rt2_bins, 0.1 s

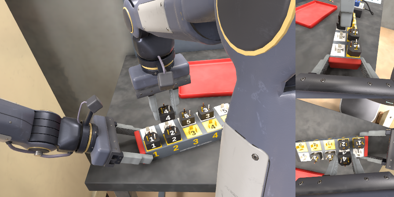R 411 -93 103, 0 0 -100, -35 94 0, 32. L 381 -30 24, 29 -77 -57, -94 -35 0, 75. Camera 1 -165 489, 75 19 -63, 11 -98 -17

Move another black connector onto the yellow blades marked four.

0 130 113 128 128 128 128 254 128 128 128 128 128 128 105
